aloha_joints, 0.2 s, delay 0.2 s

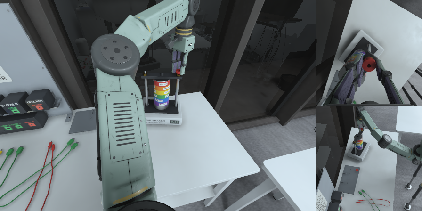R joints -9 121 97 58 60 100 -165, 787 -234 1055, 0 0 -100, -90 -43 0, 27. Torso joints 617. Base. Head -12 42. Camera 238 -17 1354, 73 -15 -67, -21 -98 0
[-0.158, 2.115, 1.700, 1.013, 1.040, 1.754, -2.884, 0.23, 0.617, 0.000, 0.000, 0.000, -0.210, 0.732]

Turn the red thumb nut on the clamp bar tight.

[-0.162, 2.076, 1.627, 1.014, 1.109, 1.789, -2.234, 0.17, 0.617, 0.000, 0.000, 0.000, -0.209, 0.732]
